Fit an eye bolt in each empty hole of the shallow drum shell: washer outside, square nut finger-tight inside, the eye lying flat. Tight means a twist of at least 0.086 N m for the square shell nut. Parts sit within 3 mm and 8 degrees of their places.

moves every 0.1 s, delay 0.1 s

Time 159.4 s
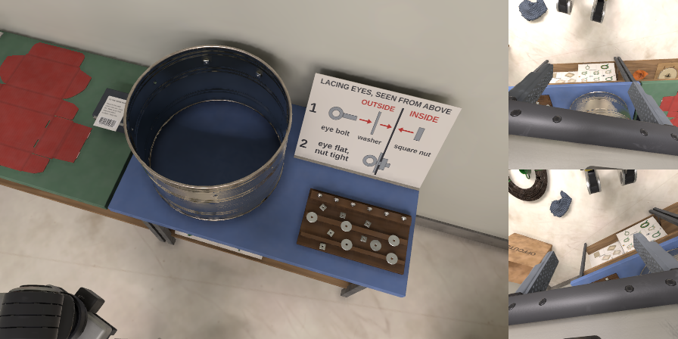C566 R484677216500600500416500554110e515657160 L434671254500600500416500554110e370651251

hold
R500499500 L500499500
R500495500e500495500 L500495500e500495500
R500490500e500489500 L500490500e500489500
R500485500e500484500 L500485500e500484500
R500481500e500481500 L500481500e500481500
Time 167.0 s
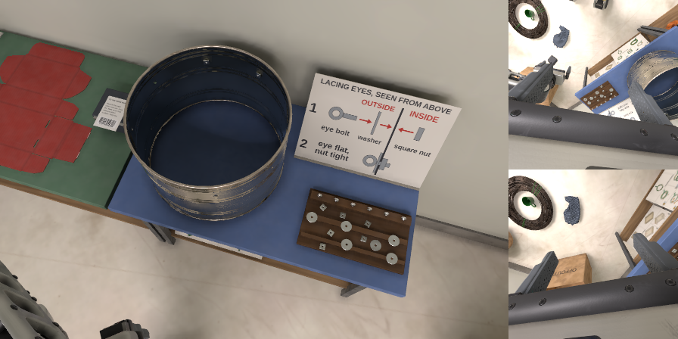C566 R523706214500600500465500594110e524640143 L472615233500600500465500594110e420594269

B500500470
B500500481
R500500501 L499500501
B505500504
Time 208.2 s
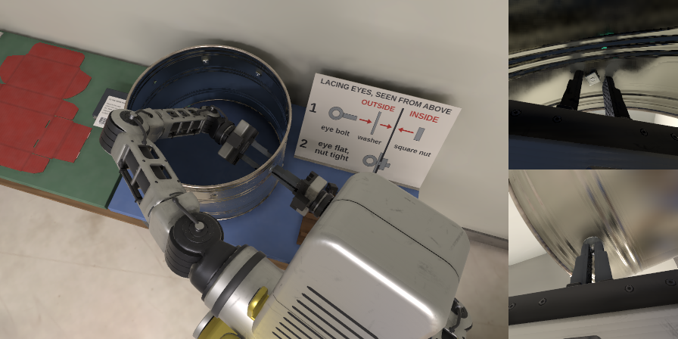C566 R513725349423499564485597483006e597710257 L510724350577501437561474575029e432674347

R500500500544500464500 L500500501456500535500e503495503
R500500500545500464500 L500500501456499535500
R500500500542500467500 L500500500459500533500
R500500500526500479500 L500500500475500520500
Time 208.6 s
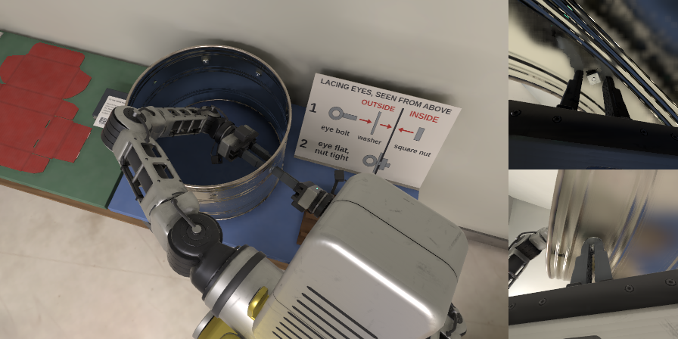C566 R512725349423500564538580547006e595714255 L510724351578500437552556564029e433673348

L500500500491500507500
hold
hold
L500500500501500500470
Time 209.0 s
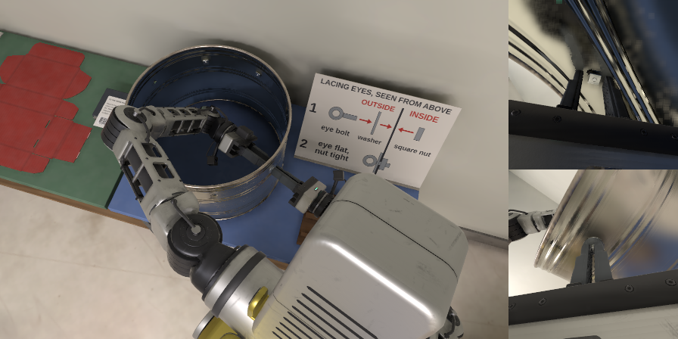C566 R512725349423500564547567558006e594715254 L510724351577500437544571554029e433673348

hold
hold
hold
R500500500497500502500 L500500500503500497500
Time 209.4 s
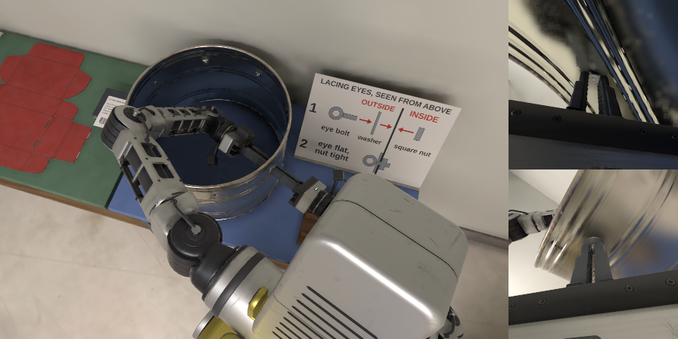C566 R512724349423500563547567558006e594715254 L510724351578501437544571555015e433673348

R500500500481500515500 L500500499518500485500
R500500500464500529500 L500500499535501472500
R500500501456500535500 L500500500543501466500e499501499
R500500501455500536500 L500500500544500465500
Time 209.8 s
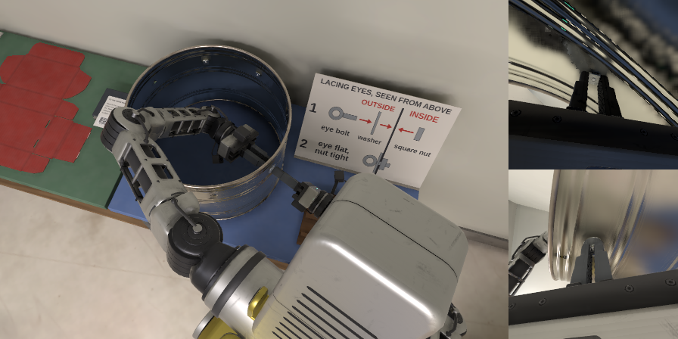C566 R512725349423499564522593528006e595714255 L510724351577500436560532573015e432674348

R500501500455500536500 L501500500544500465500
R499501499455500536500 L500500499544501465500
R499500500455500536500 L501500500544501464500
R499501500455499535500 L501500500544500464500e499501499
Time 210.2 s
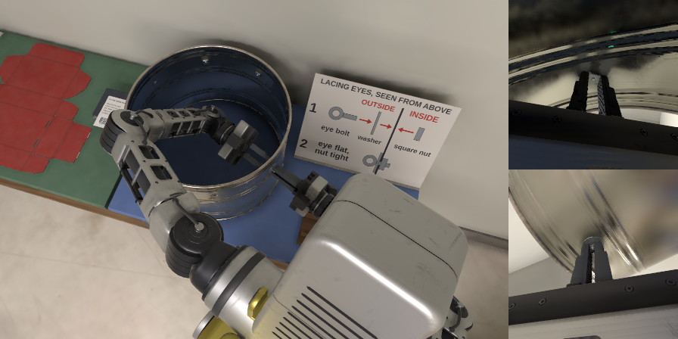C566 R513725349424499564467587462006e597711257 L510724350577501436555449566015e432675347

R499501499455499535500 L501500500544500465500
R499501499455499536500 L501499500545500465500
R499501499455499536500e503485509 L501499501544500464500
R499501499455499536500 L501499501544500464500
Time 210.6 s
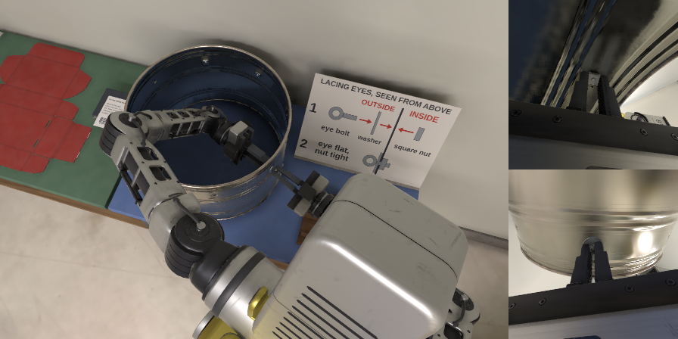C566 R513724349423499564437517424006e599706260 L510724350577501436512402513015e431676347

R499501499454499535500 L501499501544500464500
R499501499454499535500 L501499501544499464500
R498502499455500535500 L501499501544499464500
R498502499455500536500 L501499501544500465500
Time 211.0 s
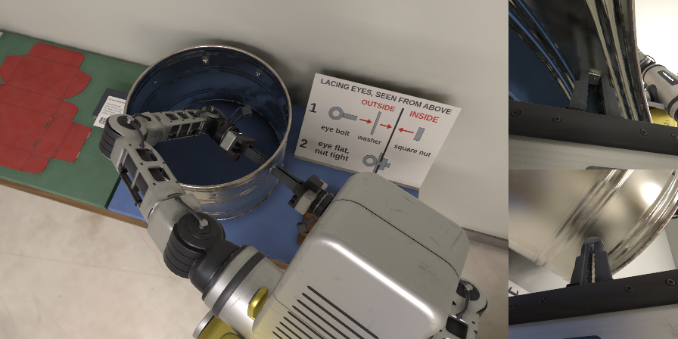C566 R513724349423500564452434442006e600700263 L510724350577501437460423451015e430677346

R499501499454499536500e500481512 L502498501544500464500e500500500
R499502499457499533500 L502498501541500466500
R499502499474499520500 L501498501526500479500
R499502499491500506500
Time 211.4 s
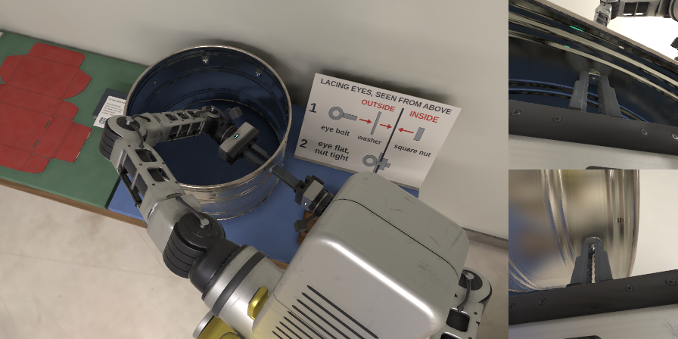C566 R513724349423499564498400496006e601693267 L510725350577501436437490423015e430678345

hold
hold
L501499500500499499514
hold
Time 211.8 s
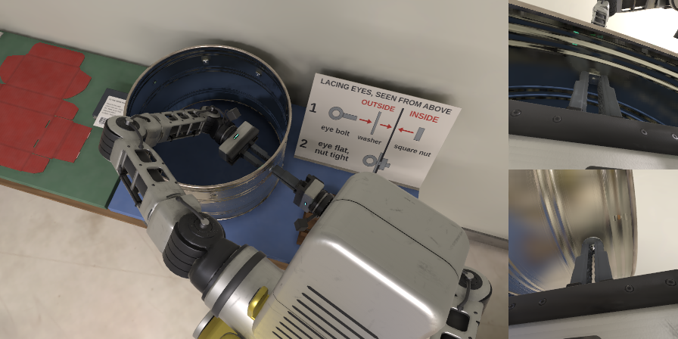C566 R513724349423500564500400500006e601693268 L511724350577501437437495423019e430678345

hold
hold
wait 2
R500500500503499498500 L500501500496500503500
R500500500519499485500 L500501500481500515500
